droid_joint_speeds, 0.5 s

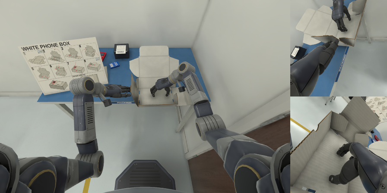R joints 12 45 -24 51 54 -87 -81, 558 -98 817, 1 1 -100, 3 100 1, 70, tips 16 3 124, 24 88 125, 7 89 125, -10 40 65, -21 39 58. L joints 3 17 1 106 24 -98 -38, 455 155 891, -4 4 -100, -74 67 5, 30, tips 55 -104 74, 26 -143 97, 4 -154 102, -17 -142 101, -39 -121 88. Torso joints 594. Base. Head 0 55. Camera 103 1 1445, 57 0 -82, 0 -100 0

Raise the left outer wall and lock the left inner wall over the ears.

[0.00, 0.00, 0.00, 0.00, 0.00, 0.00, 0.00, 0.29, 0.000, 0.000, 0.000, 0.000, 0.000, 0.000, 0.000, 0.000, 0.000, 0.000, 0.000, 0.000, 0.000, 0.000, 0.000, 0.08, -0.19, 0.06, 0.18, 0.02, 0.02, -0.01, 0.69, 0.000, 0.000, 0.000, 0.000, 0.000, 0.000, 0.000, 0.000, 0.000, 0.000, 0.000, 0.000, -0.001, 0.000, 0.000, 0.000, 0.000, 0.000, 0.000, 0.00, 0.00]
